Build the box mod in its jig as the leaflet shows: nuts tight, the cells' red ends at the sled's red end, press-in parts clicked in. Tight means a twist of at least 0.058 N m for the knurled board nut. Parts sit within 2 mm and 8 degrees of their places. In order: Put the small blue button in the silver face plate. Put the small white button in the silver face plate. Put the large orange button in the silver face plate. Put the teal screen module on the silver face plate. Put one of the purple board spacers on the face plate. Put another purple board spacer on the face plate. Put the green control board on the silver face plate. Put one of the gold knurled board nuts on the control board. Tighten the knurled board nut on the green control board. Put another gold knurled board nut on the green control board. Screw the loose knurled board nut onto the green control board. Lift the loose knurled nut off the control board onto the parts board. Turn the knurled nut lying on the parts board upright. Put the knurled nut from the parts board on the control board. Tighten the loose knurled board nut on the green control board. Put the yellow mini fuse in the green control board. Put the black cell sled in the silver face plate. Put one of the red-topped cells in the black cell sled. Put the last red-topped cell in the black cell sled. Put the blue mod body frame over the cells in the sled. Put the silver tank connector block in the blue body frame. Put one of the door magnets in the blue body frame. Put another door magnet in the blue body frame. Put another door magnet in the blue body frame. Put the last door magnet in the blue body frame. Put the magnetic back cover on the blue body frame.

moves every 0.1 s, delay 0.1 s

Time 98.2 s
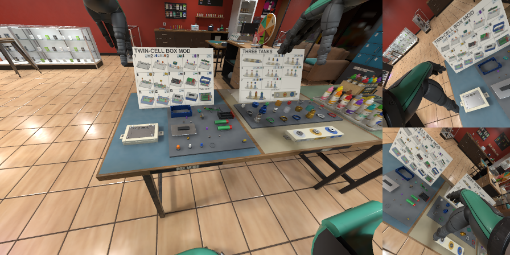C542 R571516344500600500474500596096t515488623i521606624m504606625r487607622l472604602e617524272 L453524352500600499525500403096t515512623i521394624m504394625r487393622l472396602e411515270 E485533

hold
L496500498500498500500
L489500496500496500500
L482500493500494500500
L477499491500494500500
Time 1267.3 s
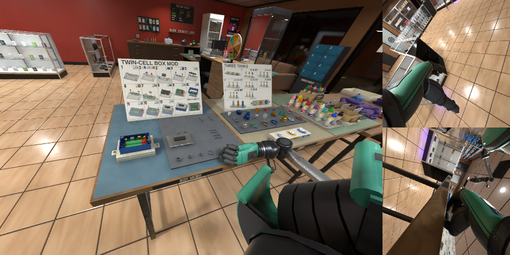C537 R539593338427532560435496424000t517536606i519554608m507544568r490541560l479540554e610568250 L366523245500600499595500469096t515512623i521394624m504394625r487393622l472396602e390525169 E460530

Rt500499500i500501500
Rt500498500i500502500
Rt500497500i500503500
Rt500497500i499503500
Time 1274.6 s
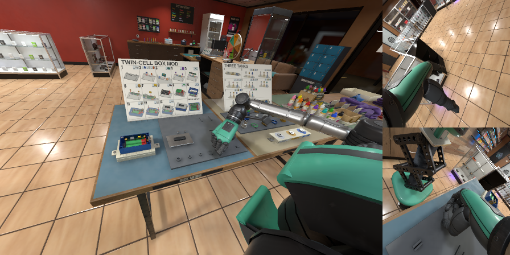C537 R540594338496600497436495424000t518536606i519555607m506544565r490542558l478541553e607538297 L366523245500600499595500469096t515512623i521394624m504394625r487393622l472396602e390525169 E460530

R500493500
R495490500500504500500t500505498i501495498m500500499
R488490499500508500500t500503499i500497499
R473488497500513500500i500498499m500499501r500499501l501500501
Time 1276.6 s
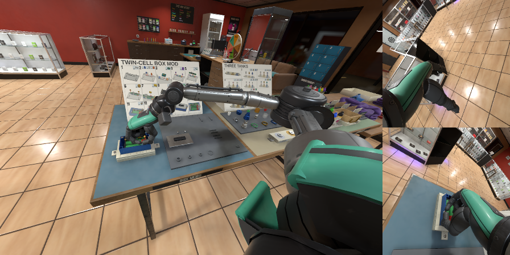C537 R462580328495600499400495496000t518537606i519555608m506545563r490543556l478542551e572532325 L366523245500600499595500469096t515512623i521394624m504394625r487393622l472396602e390525169 E460530

R467503496501513501500e469493508
R481504498501510501500e481496504
R491504500501507501500e491499502
Rt501505498i501496498r500500499e497498500
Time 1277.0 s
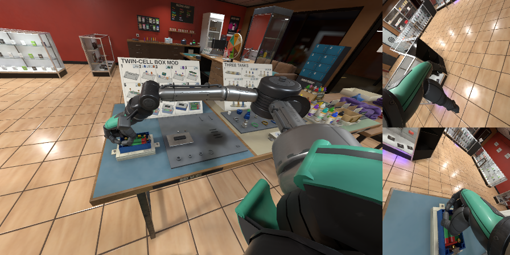C537 R447581326495600501401495516000t518537606i519555608m506545563r490543556l478542551e558528329 L366522245500600499595500469096t515512623i521394624m504394625r487393622l472396602e390525169 E460530

R500501499500501500500t500503499i500497499m500500501r500500501l500500501
Rm500500502l501499502
R500501500m500500503r500499502
Ri501497498r500499502
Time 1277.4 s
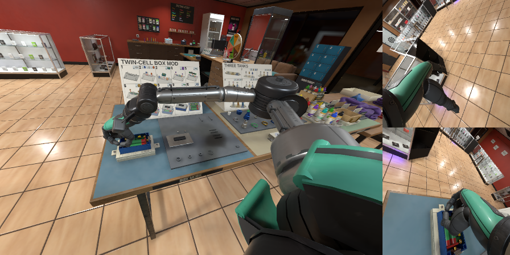C537 R447582326494600501402494518000t517537607i519555608m506545564r490543557l478541552e558529329 L366523245500600499595500469096t515512623i521394624m504394625r487393622l472396602e390525169 E460530

hold
hold
hold
hold
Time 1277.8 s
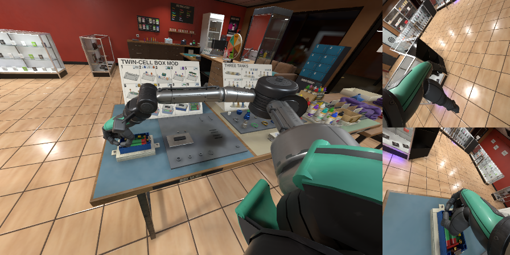C537 R447582326494600501402494517000t517537607i519555608m506545566r490542559l479541553e558529329 L366523245500600499595500469096t515512623i521394624m504394625r487393622l472396602e390525169 E460530

hold
R499501500
hold
R499502500
hold
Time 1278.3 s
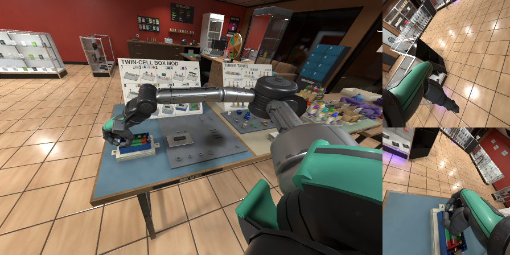C537 R446582326494600501402494517000t517537607i519554608m506545566r490542559l479541553e557529329 L366523245500600499595500469096t515512623i521394624m504394625r487393622l472396602e390525169 E460530

R500501500
R501501500
R501502500
R500502500
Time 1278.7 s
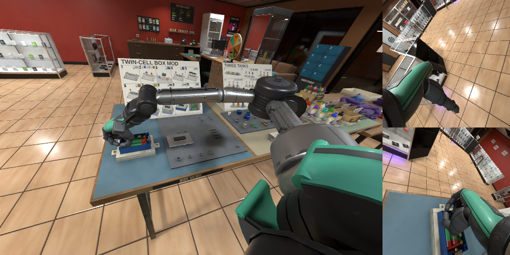C537 R446583326494600501402494517000t517537607i519554608m506545566r490542559l479541553e558529329 L366523245500600499595500469096t515512623i521394624m504394625r487393622l472396602e390525169 E460530

R500502500
R500503500t501503498m500499501l500500501
R500504500t501504498m500499500
R500503500t501503498
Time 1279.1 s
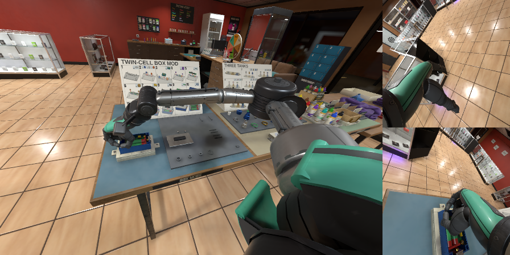C537 R446584326494600501402494517000t518536607i519554608m507544566r490542559l479541553e557529329 L366523245500600499595500469096t515512623i521394624m504394625r487393622l472396602e390525169 E460530

R500502500
hold
R500500500t500504499i500496498r500500499l500500499
Rt501505498m500501498r500501498
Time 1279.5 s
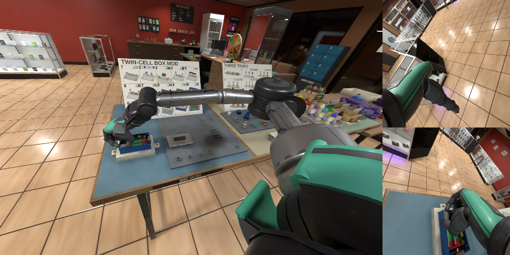C537 R446584326494600501402494517000t518536606i519554608m507544566r490542559l478541554e557530329 L366523245500600499595500469096t515512623i521394624m504394625r487393622l472396602e390525169 E460530

Rl500501498
Rm500501498r499501498
hold
hold
Rm500500499l500500499
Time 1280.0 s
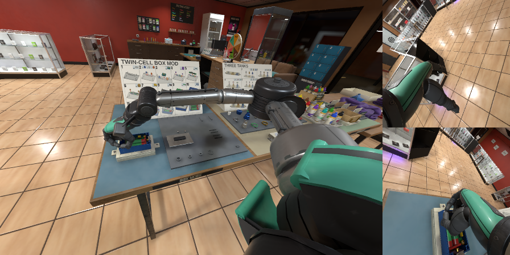C537 R446584326494600501402494517000t518536606i519554608m507545563r489543557l478542551e557530329 L366523245500600499595500469096t515512623i521394624m504394625r487393622l472396602e390525169 E460530

Rt500502499i500498499
Rt500499500i500501500m500500501l500500501
Rm500500501l500500501
Rt500498500i500502500
Rt500497500i500503500
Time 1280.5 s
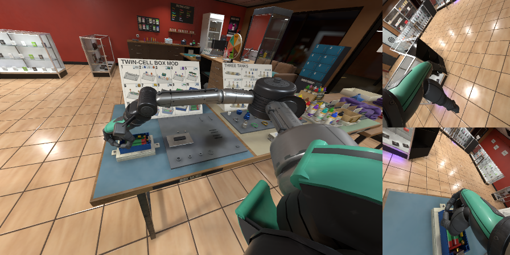C537 R446584326494600501402494517000t518536606i519555608m507545564r489543557l478542552e557530329 L366523245500600499595500469096t515512623i521394624m504394625r487393622l472396602e390525169 E460530

Rt500495502i499504500
Rt500495501
hold
Rt500496500
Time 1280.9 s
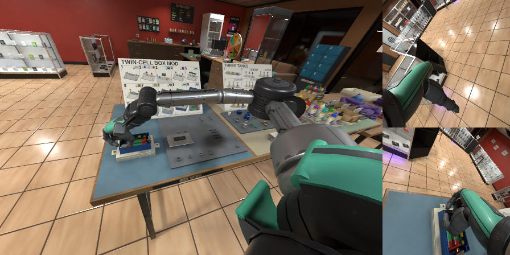C537 R446584326494600501402494517005t518532606i518559608m507545564r489543557l477542552e557530329 L366523245500600499595500469096t515512623i521394624m504394625r487393622l472396602e390525169 E460530

hold
Rt500498501
Rt500499501
hold
R500498500
R500495500
R497495500t500500501i500501500m500500501r500499501
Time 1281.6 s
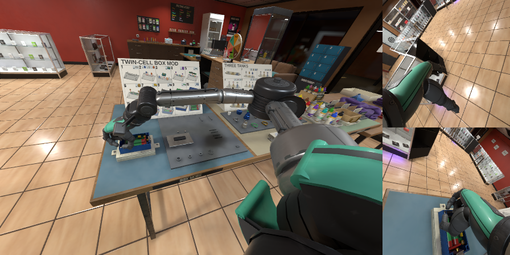C537 R446584326495600501402495517007t518530606i518559608m507545564r489543557l477542552e557529329 L366523245500600499595500469096t515512623i521394624m504394625r487393622l472396602e390525169 E460530

R491497500t500503500m500499505r501498503l501499503
R490501499i500501500m500499507r500499503
R495503499m500499507r500499506l501498505
R499505500m500500502r500499505l500500503
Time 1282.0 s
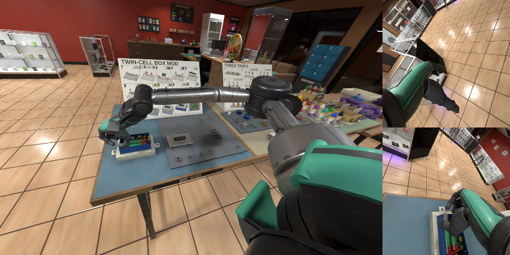C537 R443584326495600501402495517005t518533607i518561608m507544571r490541560l478540555e554529330 L366523245500600499595500469096t515512623i521394624m504394625r487393622l472396602e390525169 E460530

R501505500m500500502r500499505l500500502
R501504500m500500502r500500502l500500502
R500504500r500500502
hold
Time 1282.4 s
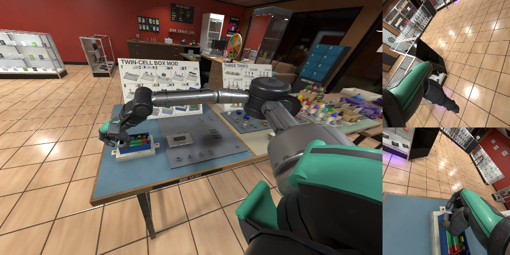C537 R443585326494600501402494517004t518533605i518561608m507543573r490540565l478540558e554530330 L366523245500600499595500469096t515512623i521394624m504394625r487393622l472396602e390525169 E460530

hold
R500502501t500499502l501499501
R500500501
R501497502t500497502i500502500
R509493507m500500501
R519490513
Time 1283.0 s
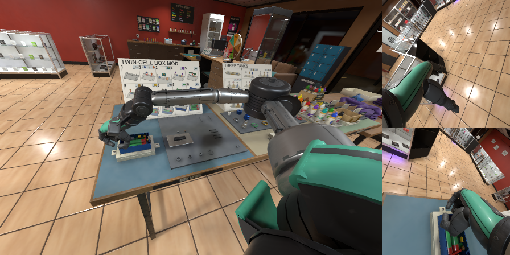C537 R443584326495600501402495517005t518533607i518561608m507543573r490540566l479539559e554530330 L366523245500600499595500469096t515512623i521394624m504394625r487393622l472396602e390525169 E460530

R531492522
R540495528t500500499
R545498532e539504488
R546500532e539503485
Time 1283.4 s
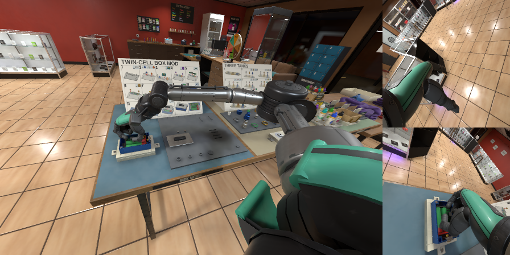C537 R457581336494600501402494517007t518531607i518563608m507543574r490540566l479539559e571531326 L366523245500600499595500469096t515512623i521394624m504394625r487393622l472396602e390525169 E460530

R545503532
R544503532
R545506531
R545506532
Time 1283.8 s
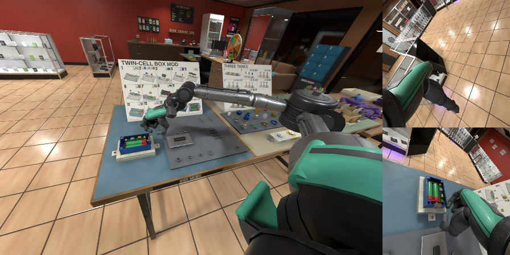C537 R476583350494600501402494517007t518531606i518563608m507543574r490540566l479539559e584534319 L366524245500600499595500469096t515512623i521394624m504394625r487393622l472396602e390526169 E460530

R544508532
R543509531
R538510527
R532510523
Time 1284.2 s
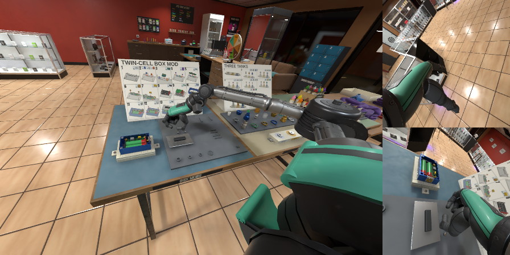C537 R494586363494600501402494518007t518531606i518563608m507543574r490540566l479539559e591536314 L366523245500600499595500469096t515512623i521394624m504394625r487393622l472396602e390525169 E460530

R522510516
R514509510
R506506504
hold
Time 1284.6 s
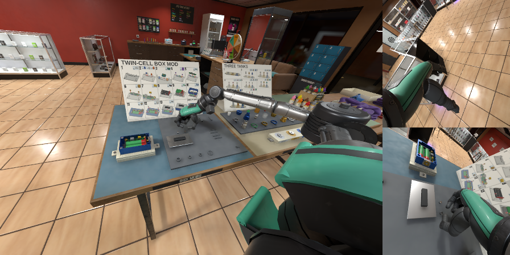C537 R502590369494600501402494517007t518531606i518563608m507543574r490540566l479539559e593537313 L366523245500600499595500469096t515512623i521394624m504394625r487393622l472396602e390525169 E460530

hold
hold
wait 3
R498504498
R496508496t500501500
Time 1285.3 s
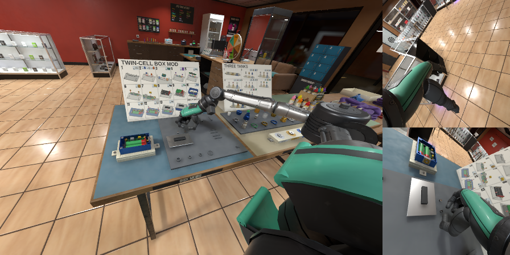C537 R502590369494600501402494518007t518531606i518563608m507543574r490540566l479539559e593537313 L366523245500600499595500469096t515512623i521394624m504394625r487393622l472396602e390525169 E460530

R497510496t500503499i500497499m500500499r500500499
R499509498t500501500i500499500m499500500r501500500
R500506500t500502499i500498499r500500499
Rt500500501i500501500m500500501r500500501
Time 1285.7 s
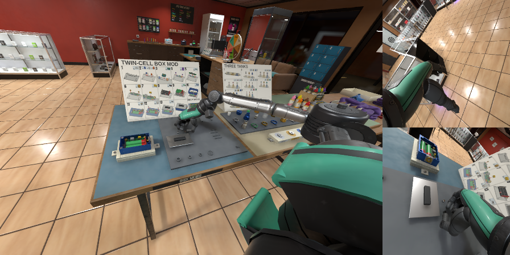C537 R501594368494600501402494518005t518533606i518561608m506543574r490540566l479539560e592537313 L366523245500600499595500469096t515512623i521394624m504394625r487393622l472396602e390525169 E460530

hold
Rt500501501i500498501
Rt500504500i500496501
Ri501495500
Rt500503500i501494500
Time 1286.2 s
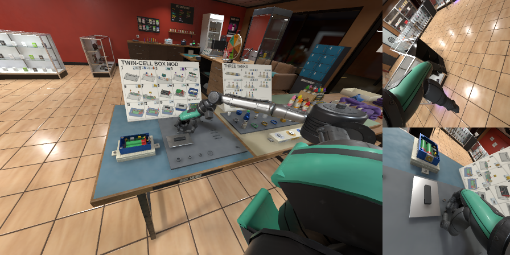C537 R501595368494600501402494518001t518535607i518559608m506543574r490540567l479539560e592537313 L366523245500600499595500469096t515512623i521394624m504394625r487393622l472396602e390525169 E460530

Rt500502500i501494500
Ri500497500
Rt500499498i500499498m500500499r500500499
Rt500501497i500497497m500500497r500500497l500501498
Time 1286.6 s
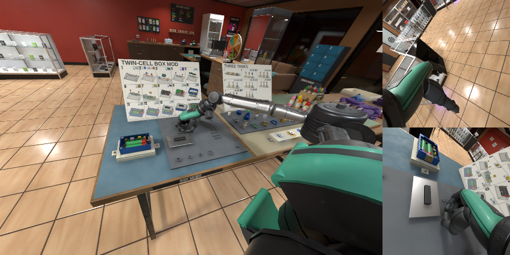C537 R501594368494600501402494518000t518537607i519555609m506543574r490540567l479539560e592537313 L366523245500600499595500469096t515512623i521394624m504394625r487393622l472396602e390525169 E460530

Rl501500497
Rt500503499i500496499m500500497r500500497
Rt501504499i501496499m500500497r500500497l500500498
Rt501505498i501496498m500500497r500500497l500500498
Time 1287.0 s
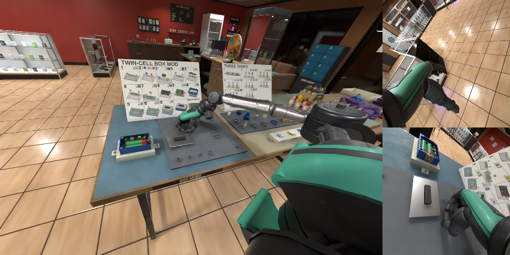C537 R501595368494600501402494518000t518536605i519554607m507543571r490540564l479539557e592537313 L366523245500600499595500469096t515512623i521394624m504394625r487393622l472396602e390525169 E460530

Rt501507497i501495497m500500497r500500497l500500498
R500500500i501494497m500500497r500500497l501501498
R500496500m500500497l501501498
R499492499m500500497r500501497l500501498
